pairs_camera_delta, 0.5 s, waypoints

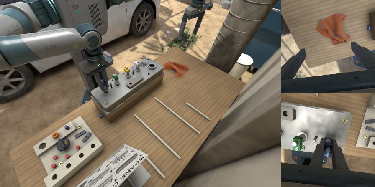R -184 -38 658, -2 61 79, -72 54 -44, 18. L 309 -383 860, -1 61 79, -83 43 -35, 128. Base. Camera 1482, 1 -61 -79

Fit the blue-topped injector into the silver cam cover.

R: position x=+0 y=+7 z=+9 grip=-18 | L: position x=+0 y=+0 z=+0 | base forward=+0 left=+0 turn_left=+0.0
